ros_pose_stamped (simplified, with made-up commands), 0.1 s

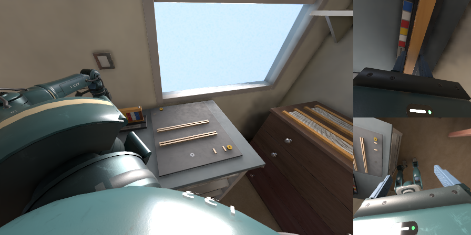R 390 -145 473, 0 0 -100, 0 -100 0, 110. L 157 712 128, -1 0 -100, 51 86 0, 34. Base. Head 47 42. Camera 86 61 556, 51 54 -67, 73 -68 0
right_pose: {position: {x: 0.3904, y: -0.1455, z: 0.4725}, orientation: {x: -1.000, y: 0.000, z: 0.000, w: 0.000}}
right_gripper: {position: 0.1100}
left_pose: {position: {x: 0.1567, y: 0.7120, z: 0.1280}, orientation: {x: -0.265, y: -0.964, z: 0.002, w: 0.003}}
left_gripper: {position: 0.0341}
base: {forward: 0.0000, left: 0.0000, turn_left: 0.000}
head: {pan: 0.821, tilt: 0.734}

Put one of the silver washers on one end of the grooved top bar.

left_pose: {position: {x: 0.1564, y: 0.7116, z: 0.1310}, orientation: {x: -0.265, y: -0.964, z: 0.002, w: 0.003}}
base: {forward: 0.0000, left: -0.0001, turn_left: 0.000}
